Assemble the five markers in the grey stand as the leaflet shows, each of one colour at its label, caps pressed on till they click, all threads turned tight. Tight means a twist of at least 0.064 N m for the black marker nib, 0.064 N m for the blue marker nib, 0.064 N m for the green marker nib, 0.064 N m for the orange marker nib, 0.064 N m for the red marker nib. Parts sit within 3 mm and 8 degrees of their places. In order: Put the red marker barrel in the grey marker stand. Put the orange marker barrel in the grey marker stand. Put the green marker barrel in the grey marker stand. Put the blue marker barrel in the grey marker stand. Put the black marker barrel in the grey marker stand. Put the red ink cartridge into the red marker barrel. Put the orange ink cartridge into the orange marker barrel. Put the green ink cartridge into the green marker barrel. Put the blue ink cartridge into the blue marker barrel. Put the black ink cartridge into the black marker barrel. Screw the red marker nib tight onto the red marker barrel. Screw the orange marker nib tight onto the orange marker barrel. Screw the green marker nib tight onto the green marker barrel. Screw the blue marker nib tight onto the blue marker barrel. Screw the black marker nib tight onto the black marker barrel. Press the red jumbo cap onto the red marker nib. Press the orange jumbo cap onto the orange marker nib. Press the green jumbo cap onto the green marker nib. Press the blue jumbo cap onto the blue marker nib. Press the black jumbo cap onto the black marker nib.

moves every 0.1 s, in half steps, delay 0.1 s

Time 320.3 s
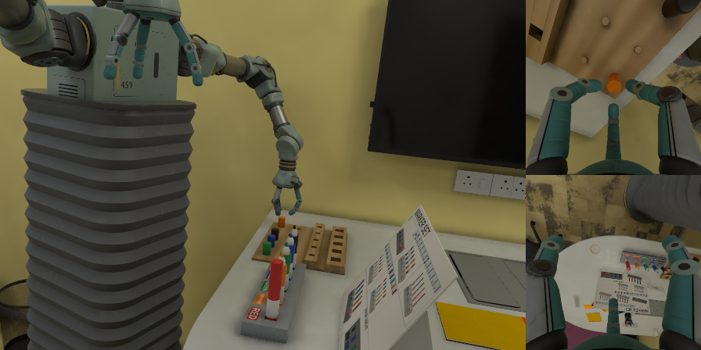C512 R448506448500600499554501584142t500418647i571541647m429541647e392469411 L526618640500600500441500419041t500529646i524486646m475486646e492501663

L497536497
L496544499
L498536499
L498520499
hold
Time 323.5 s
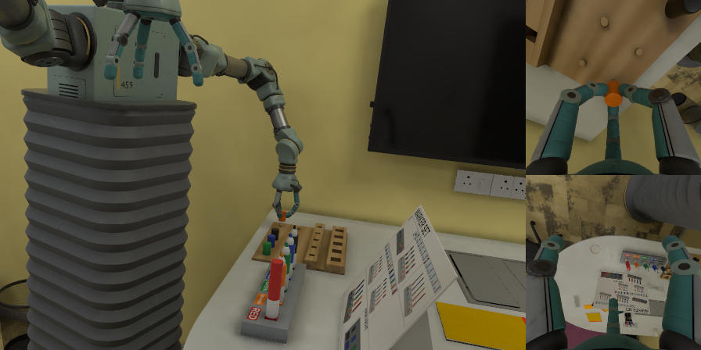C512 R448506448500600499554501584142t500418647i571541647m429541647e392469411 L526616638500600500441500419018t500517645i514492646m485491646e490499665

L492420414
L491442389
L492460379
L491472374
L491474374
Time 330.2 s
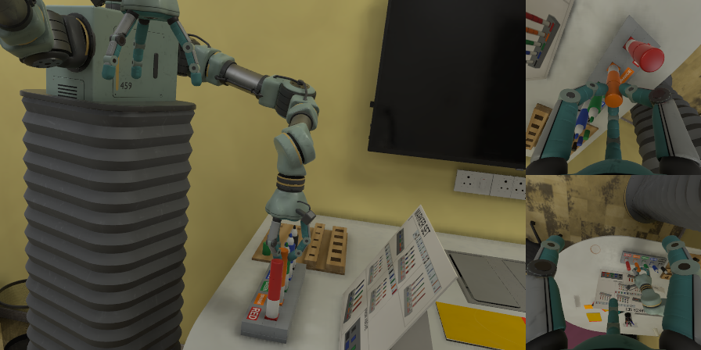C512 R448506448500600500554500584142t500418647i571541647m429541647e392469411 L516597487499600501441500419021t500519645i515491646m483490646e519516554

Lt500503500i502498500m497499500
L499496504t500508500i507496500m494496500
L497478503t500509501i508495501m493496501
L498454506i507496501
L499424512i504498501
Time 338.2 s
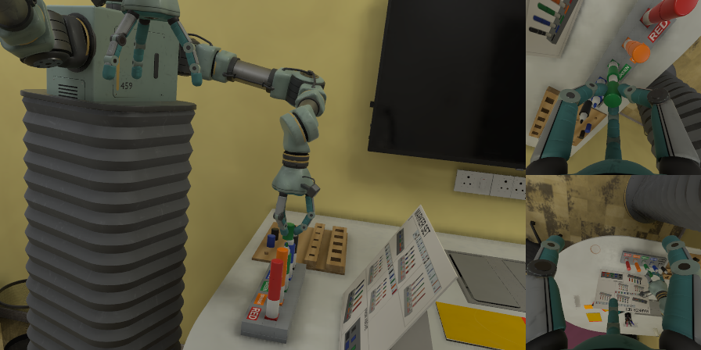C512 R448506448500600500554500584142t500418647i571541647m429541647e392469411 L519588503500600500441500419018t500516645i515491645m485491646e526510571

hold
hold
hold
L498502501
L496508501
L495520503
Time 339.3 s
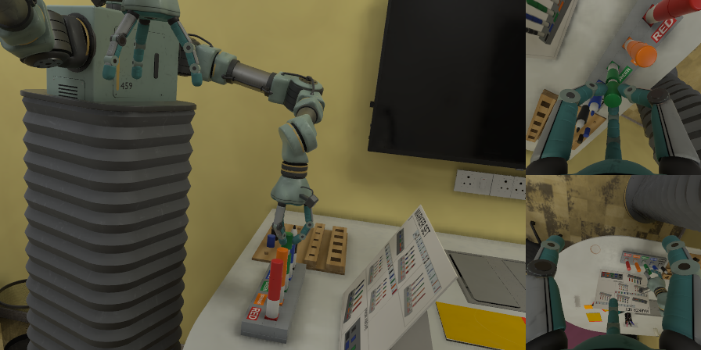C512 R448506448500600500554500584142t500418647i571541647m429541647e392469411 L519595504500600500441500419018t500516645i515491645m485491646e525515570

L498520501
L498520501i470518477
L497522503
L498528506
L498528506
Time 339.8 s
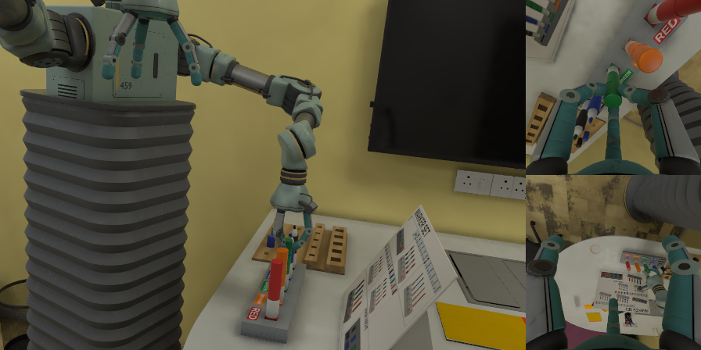C512 R447506448500600500554500584142t500418647i571541647m429541647e392469411 L519598503501600500441500419018t500516645i515491645m485492645e524516570

L498530506t500476485m531517477
hold
L498526506
L498516508
L498506508
L498504508501500502500
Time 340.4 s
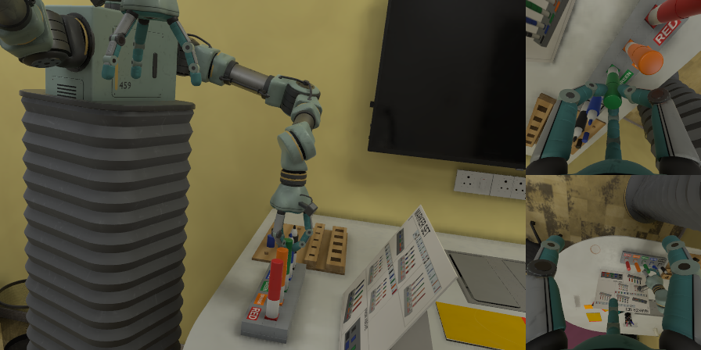C512 R447506448500600500554500584142t500418647i571541647m429541647e393469411 L519598503501600500441500419018t500516645i514491645m485491645e524516570

hold
hold
hold
L496502505t500487494i484510491m517510491
L496498505t500500499i499500500m501500500
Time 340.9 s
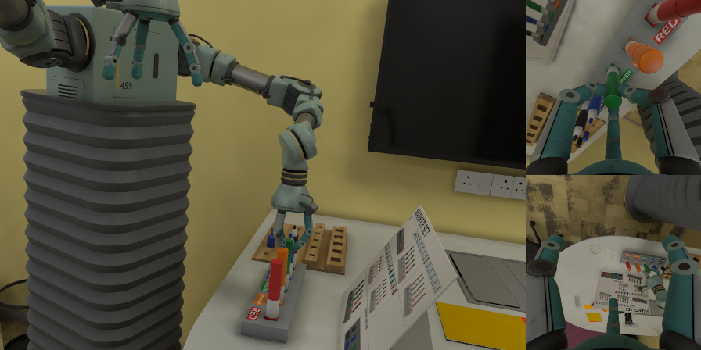C512 R448506448500600500554500584142t500418647i571541647m429541647e392469411 L519598503500600500441500419018t500516645i515491645m484491645e524516570

L499498504t500501500i501499500m499499500
Lt500502500i502499500m498499500
Lt500503500i502499500m498499500
L497496503t500508500i506497500m494496500
L497478503t500510501i507496501m492495501
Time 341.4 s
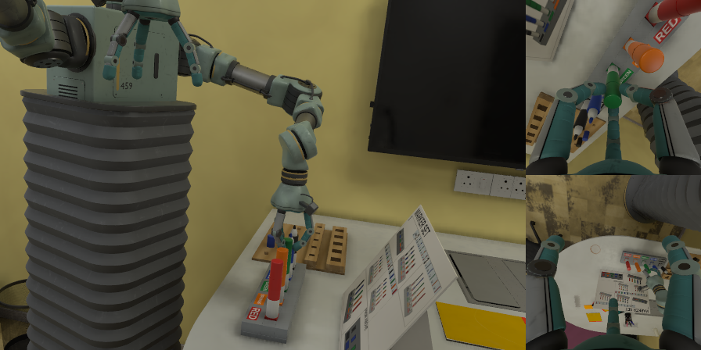C512 R448506448500600500554501584142t500418647i571541647m429541647e392469411 L519598503500600500441500419025t500520645i517489645m482490646e524516570

L498456506m494497501
L498426514i504498501
L497412530
L496428565
L494462598i501500500
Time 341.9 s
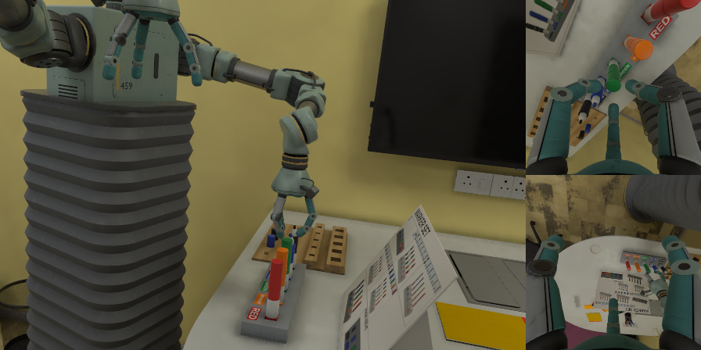C512 R448506448500600500554500584142t500418647i571541647m429541647e392469411 L519585507500600500441500419041t500529646i524485646m475486647e528506576

L494500621m500499500
L495520626
L493532625
L493536623
L491536622
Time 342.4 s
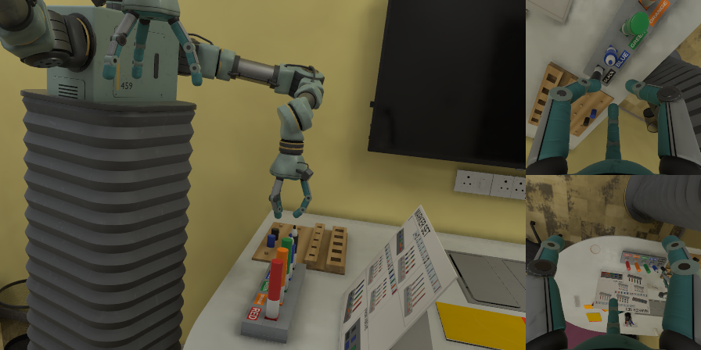C512 R448506448500600500554500584142t500418647i571541647m429541647e392469411 L518586533500600500441500419042t500529646i525485646m475485647e528507603

L491536622
L491536622
L491536622
L491536622
L492538621
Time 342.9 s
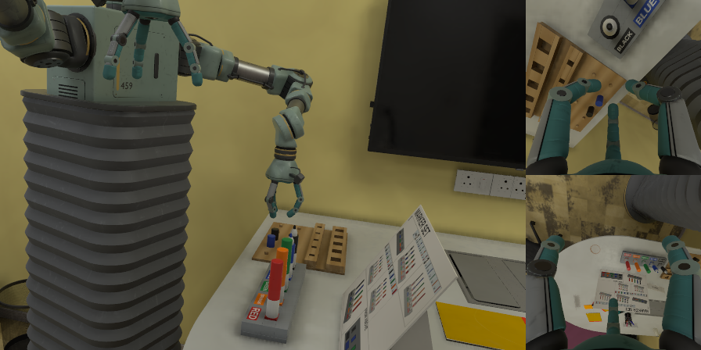C512 R448506448500600500554500584142t500418647i571541647m429541647e392469411 L516595562500600500441500419042t500529646i525485646m475485647e519508629

L493546617
L493554608
L494566592
L494574569
L497570541
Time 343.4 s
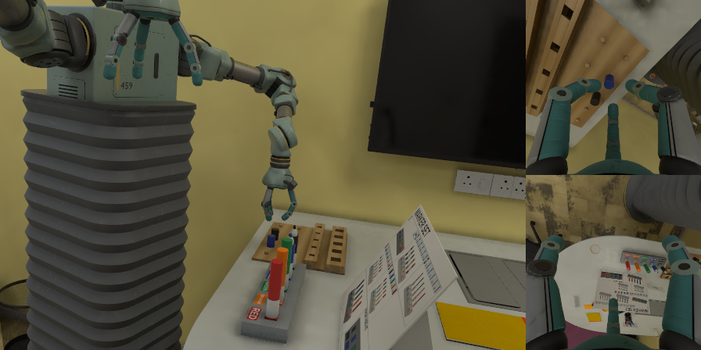C512 R448506448500600499554501584142t500418647i571541647m429541647e392469411 L515608586500600500441500419042t500529646i525485646m475485647e509510645

L497556518
L497532503
hold
hold
hold
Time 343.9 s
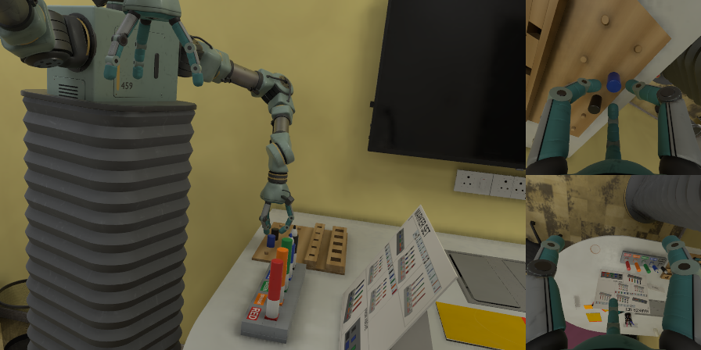C512 R448506448500600500554501584142t500418647i571541647m429541647e392469411 L515618590500600500441500419042t500529646i525485646m475485647e509514644

hold
hold
hold
L499498498
hold
hold
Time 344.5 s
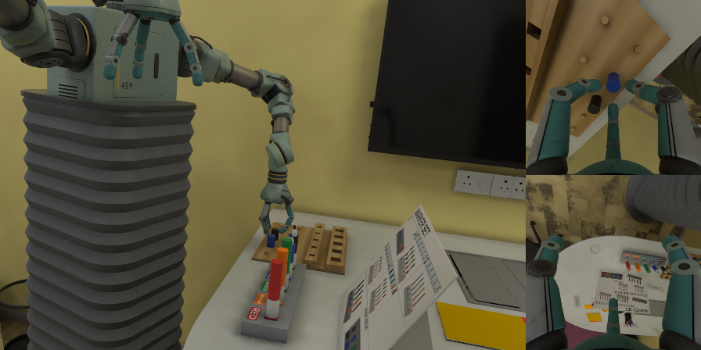C512 R448506448500600499554501584142t500418647i571541647m429541647e392469411 L515618590500600500441500419042t500529646i525485646m475485647e509514643

hold
L498516499t500497500i497502500m504502500
L498534499t500496500i496502500m504503500
L498544501t500496500i496502500m504503500e511520476
L498536501t500496500i496502500m504503500e508518479
L498520499t500496500i496503500m504503500
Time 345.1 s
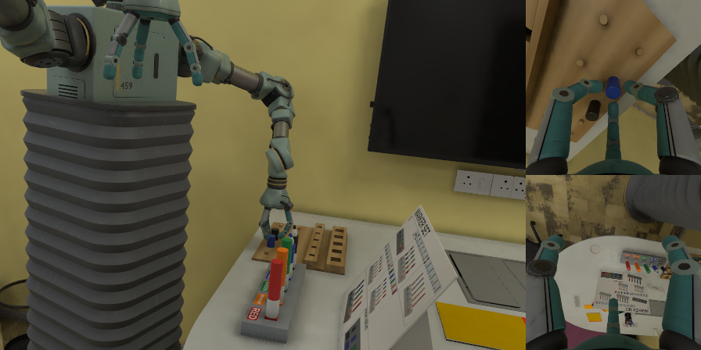C512 R448506448500600499554501584142t500418647i571541647m429541647e392469411 L515624590499600500441500419033t500525646i521487646m479488647e511517640

Lt500496500i496503500m504503500
Lt500496500i496503500m505503500
Lt500496500i496502500m505502500
Lt500496500i496502500m505502500
L498494501t500495498i492504496m508504496
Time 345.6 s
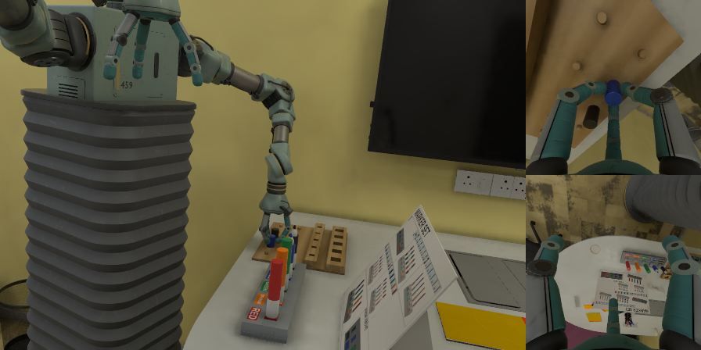C512 R448506448500600499554501584142t500418647i571541647m429541647e392469411 L515626590500600500441500419023t500520647i517490647m484491647e511518640

L498476501t500485492i480511487m520512487
L498452499t500476486i469517477m530518476
L500424494t500475485i468518476m531519475
L500406485
L501402461i469517477m530518476
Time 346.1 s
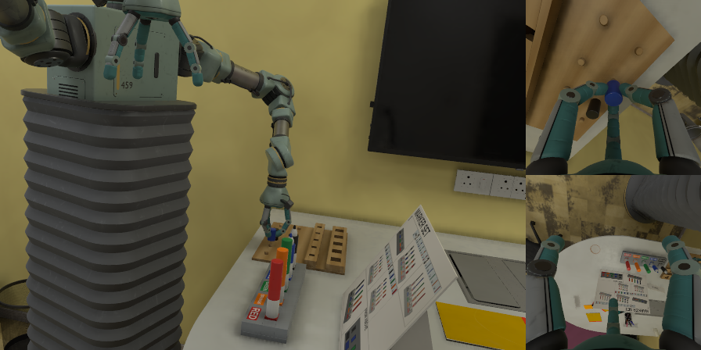C512 R448506448500600499554501584142t500418647i571541647m429541647e392469411 L515617589500600500441500419018t500518645i515492646m486492646e510512644

L504408437
L508422415
L510434403
L510446395e551494417
L508452392e551494402
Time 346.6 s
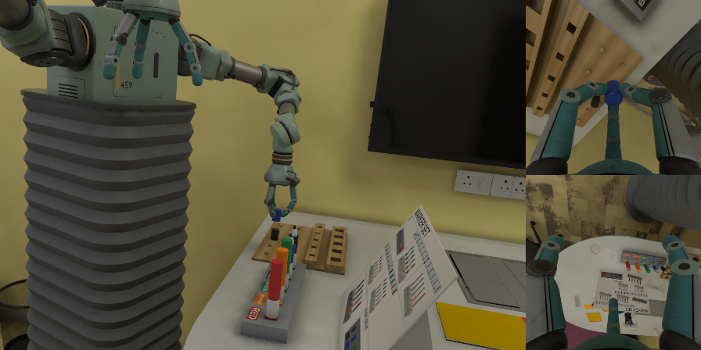C512 R448506448500600499554501584142t500418647i571541647m429541647e392469411 L517598572500600500441500419018t500518645i515492646m486492646e517508634

L511456391e548492399
L510454393e542490400
L511454391
L511454391
L511458391
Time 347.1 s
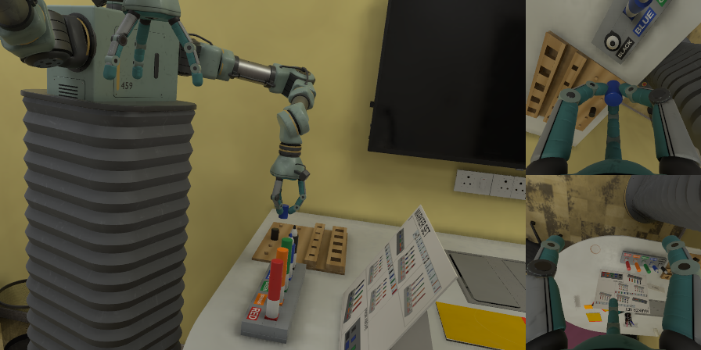C512 R448506448500600499554501584142t500418647i571541647m429541647e392469411 L520588547500600500441500419018t500518645i515492646m486492646e526506611

L510462393
L509478398
L508496409
L504518435
L502530465
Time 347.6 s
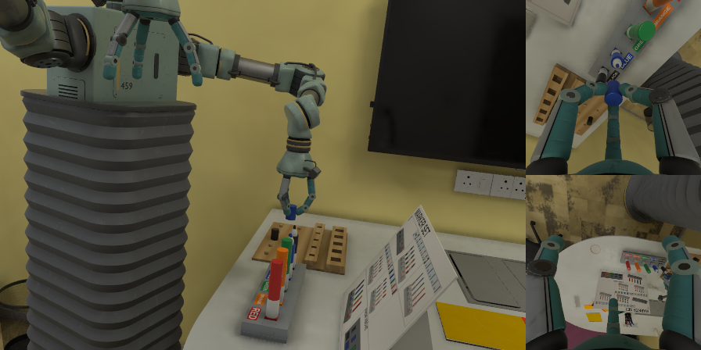C512 R448506448500600500554501584142t500418647i571541647m429541647e392469411 L522583523499600501441500419018t500518645i515492646m486492646e529505589

L501524490
L500510500
hold
hold
hold
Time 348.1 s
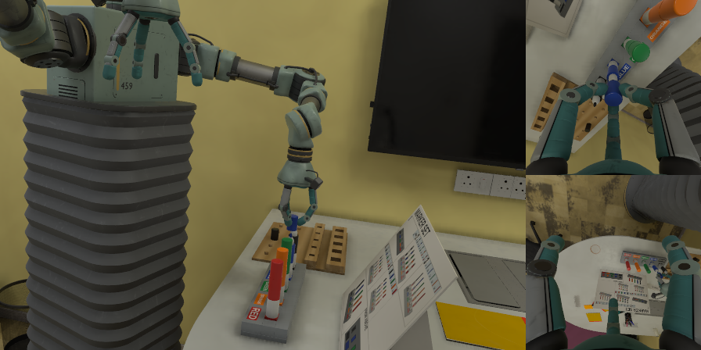C512 R448506448500600500554501584142t500418647i571541647m429541647e392469411 L522587520500600500441500419018t500518645i515492646m486492646e528507587

hold
hold
L499498504
hold
L499498504
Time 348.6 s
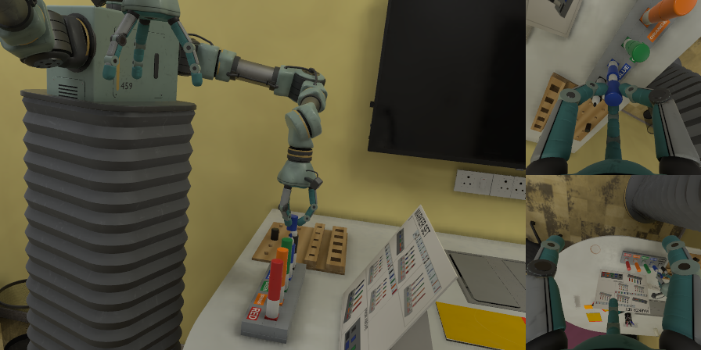C512 R448506448500600500554501584142t500418647i571541647m429541647e392469411 L523587520500600500441500419018t500518645i515492646m486492646e528508587

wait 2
L499502502
L499508504
L499518504
L498528501
L498532501
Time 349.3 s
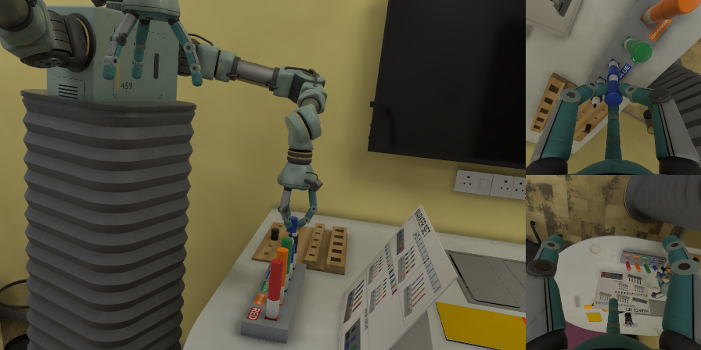C512 R448506448500600500554501584142t500418647i571541647m429541647e392469411 L523590521500600500441500419018t500518645i515492646m486492646e528510587

L498530501
L499526502500500500500
L499522502
L498520501
L498520501m530519476
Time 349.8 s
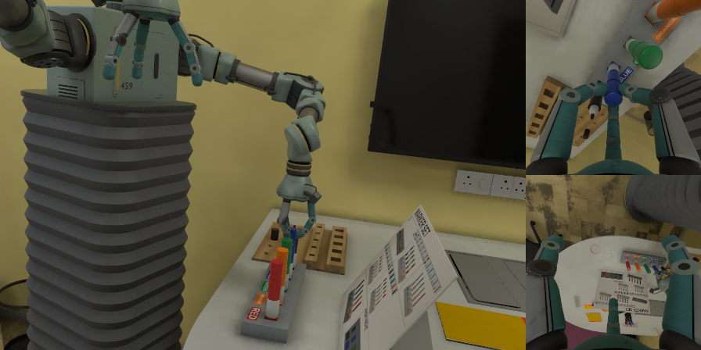C512 R448506448500600500554501584142t500418647i571541647m429541647e392469411 L523597521499600500441500419018t500517645i515492646m486492646e527513586

L499522504
L499528504
L499530504m530518476
L498530506
hold
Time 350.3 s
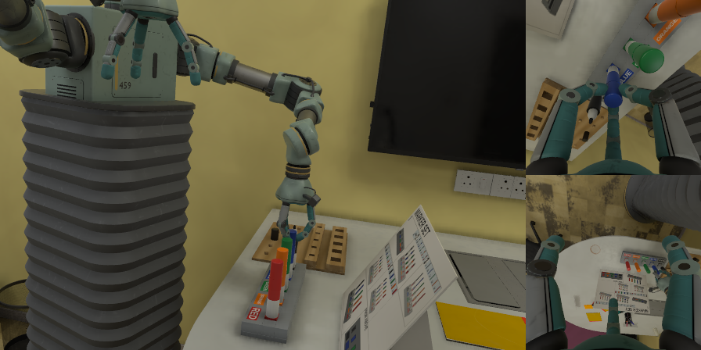C512 R447506448500600500554500584142t500418647i571541647m429541647e392469411 L523598520500600500441500419018t500517645i515491645m486492645e527514586

L498526508
L498514508
L498504508
L498502508
hold
